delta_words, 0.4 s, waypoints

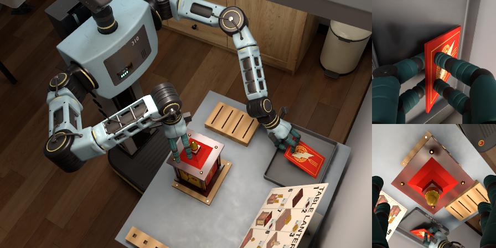R -136 1008 529, 1 100 0, -25 0 97, 112, tips 19 -66 131, 19 65 131, -19 65 131, -19 -66 131. L 254 1254 603, 56 76 -33, 66 -65 -38, 0, tips 19 6 130, 19 -7 131, -19 -8 131, -19 6 129. Base. Camera 1317, -10 86 50, 99 11 0

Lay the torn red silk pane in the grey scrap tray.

R left 101 up 15 near 19 tipaway 0t500499500i500501500m500501500r500499500 L left 3 down 1 away 1 tipaway 0 open 1t500503500i500497499m500497499r500503500 B500500500
